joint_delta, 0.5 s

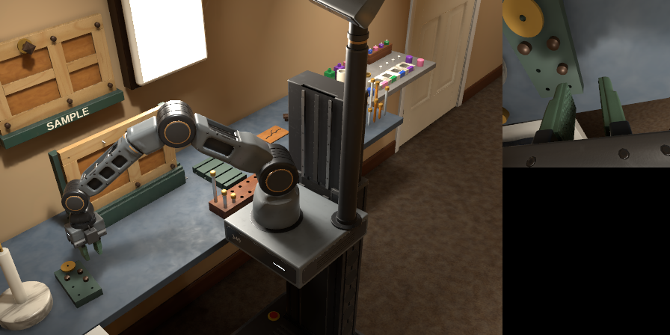R joints 34 47 80 4 52 59, 517 -293 927, 3 5 -100, -100 9 -3, 28. Torso joints 542. Base. Camera 960 883 1964, -56 -61 -56, -71 70 -5

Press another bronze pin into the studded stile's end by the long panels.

R457566404452529580500 B500500500
